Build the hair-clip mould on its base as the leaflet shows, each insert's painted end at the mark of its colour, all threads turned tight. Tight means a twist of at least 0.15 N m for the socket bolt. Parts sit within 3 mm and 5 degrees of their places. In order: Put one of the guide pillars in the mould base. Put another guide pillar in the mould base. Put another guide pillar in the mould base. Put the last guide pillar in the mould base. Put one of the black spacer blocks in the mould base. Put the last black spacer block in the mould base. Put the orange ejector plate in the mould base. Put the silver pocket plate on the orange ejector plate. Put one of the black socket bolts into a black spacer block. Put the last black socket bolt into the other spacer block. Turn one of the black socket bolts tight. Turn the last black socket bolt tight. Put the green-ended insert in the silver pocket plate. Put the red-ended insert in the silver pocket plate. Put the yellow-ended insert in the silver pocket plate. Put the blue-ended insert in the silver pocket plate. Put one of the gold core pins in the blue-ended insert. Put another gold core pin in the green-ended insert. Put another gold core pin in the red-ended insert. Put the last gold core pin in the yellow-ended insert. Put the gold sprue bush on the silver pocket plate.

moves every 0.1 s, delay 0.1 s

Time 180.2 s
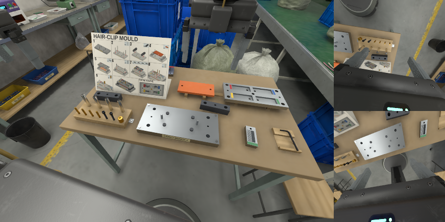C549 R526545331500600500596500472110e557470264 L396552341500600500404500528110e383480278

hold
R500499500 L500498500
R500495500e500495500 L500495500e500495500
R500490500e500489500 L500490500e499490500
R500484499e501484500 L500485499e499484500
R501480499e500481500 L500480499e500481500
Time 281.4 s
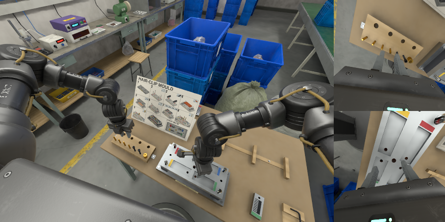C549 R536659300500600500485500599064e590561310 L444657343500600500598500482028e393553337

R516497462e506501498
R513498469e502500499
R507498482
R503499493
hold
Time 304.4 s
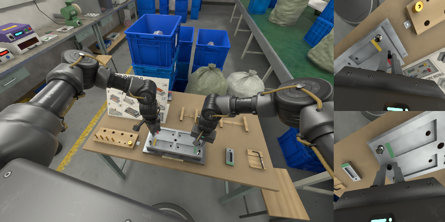C549 R544668337500600500407500538022e585561311 L480664350500600500447500585012e429562349

L500506499
L500506500
L500506500
L500506500
L500504500
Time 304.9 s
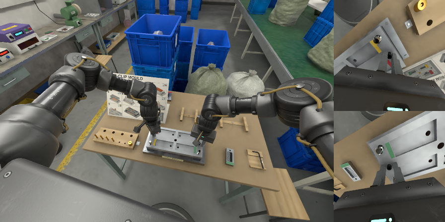C549 R544668337500600500407500538022e584561311 L480667350500600500447500585012e429565348

L500502500
hold
hold
R500500500500508500478 L500500500500507500500
R500500500500518500500 L500500500500518500500e504495501
R500500500500534500500 L500500500500535500500
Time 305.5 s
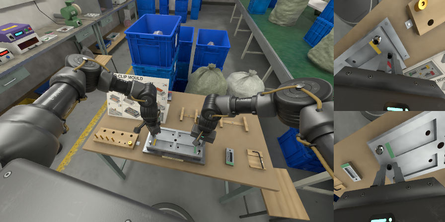C549 R544668337500600500410500544015e585562311 L480668350500600500452500588012e430564349

R500500500500549500500 L500500500500549500500
R500500500501557500500 L500500500501556500500e508487502
R500500500501559500500 L500500500501558500500e505493501
R500500500500558500500 L500500501500558500500
R499500500500558501500e505513496 L500500501500558500500e501499501
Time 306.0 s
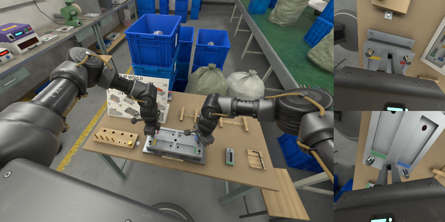C549 R544668337500600500479500598012e588570309 L480668350500600500540500592012e432560349

R499500500500558501500 L500500501501558500500e500501500
R499500500500558500500 L500500501501558500500
R499500500500559500500e502508497 L500500501500559500500e500501500
R499499500500558500500e502504498 L501500501500558500500
R500499500500559500500e501501500 L501500501500559499500e499501499
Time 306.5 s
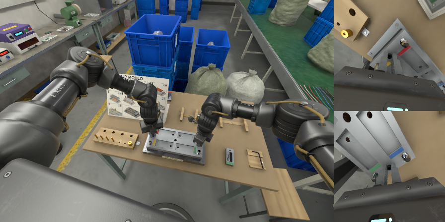C549 R544668337500600500574500567012e590575307 L480668350500600500599500512012e433560349

R500499500500556500500e502500499 L501500501501559499500
R500499500500546500500 L501500501501559499500e500500500
R500499500501533500500 L501500501500558500500e500502500
R500499500501518500500 L502500501500558500500e500503500
R500499500500507500500 L502500501500559499500e497505499
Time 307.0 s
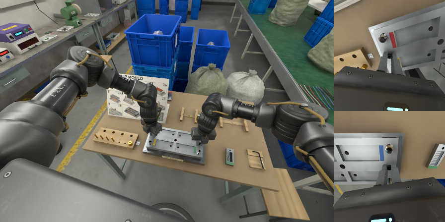C549 R544667337500600500600500494012e591576307 L480667350499600500561500421012e433559349

L502500501500559499500
L502500501500558499500e500500500
L502500501500558499500
L502500500500559499500e499501500
L502500500500559500500e501501500
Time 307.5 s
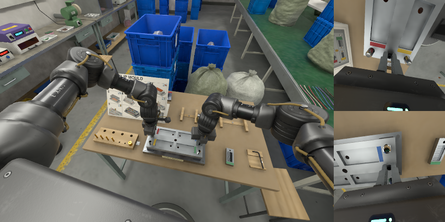C549 R544668337500600500600500492012e590576307 L480667350500600500462500408012e433559349

L502500500500556500500
L502500500500547500500
L502500500500534500500
L502500500500519499500
hold
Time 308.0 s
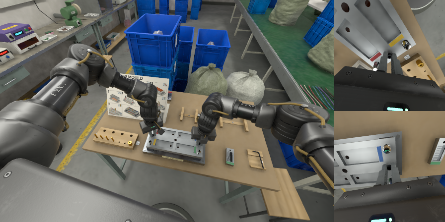C549 R544667337500600500600500492012e590576307 L480667350500600500407500464012e434557350

hold
hold
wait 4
R500498501500492500510 L501500499500492500510
R500498501500482500508 L501500499500482500508
R500498501500466500500 L501500499500465500500
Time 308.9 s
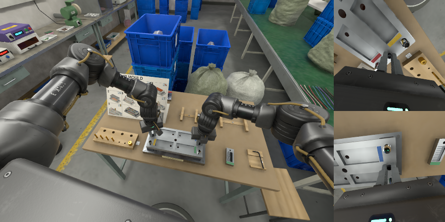C549 R544667337500600500600500499012e590575307 L480667350500600500408500460012e434558349

R500499500500451500500e497485504 L501500500500450499500
R500500499500443500500 L500501500500442500500
R500500499500442500500 L499500500500442500500
R500500499500441500500 L500500499500442500500
R500500500500441500500e495483504 L500499500500441500500
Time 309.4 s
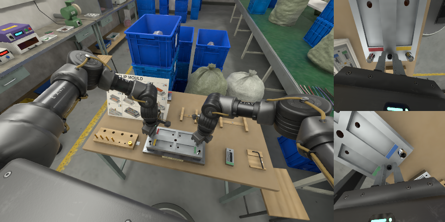C549 R544668337500600500564499577020e589569309 L480668350500600500474500403020e430564349

R500500500500441500500 L500500500500441500500
R500500500499442500500 L500500500500442500500
R500499500499442500500 L500500499500441500500e496509498
R500500500500442500500 L500500500500441500500
R501499500500442500500e491482503 L500500500500442500500
